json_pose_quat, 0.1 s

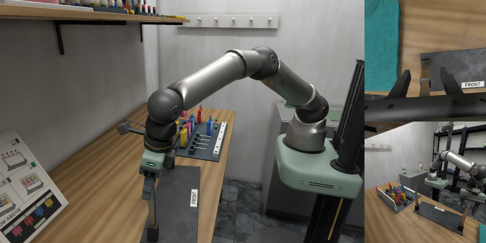R 514 535 188, 20 3 -98, 17 -99 1, 56. Base. Camera 306 994 573, 24 -89 -38, -96 -26 1
{"arm": {"position": [0.514, 0.535, 0.188], "rotation": [0.005, -0.991, -0.084, -0.100], "gripper": 0.056}, "base": [0.000, 0.000, 0.000]}

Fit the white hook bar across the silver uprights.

{"arm": {"position": [0.514, 0.535, 0.189]}}
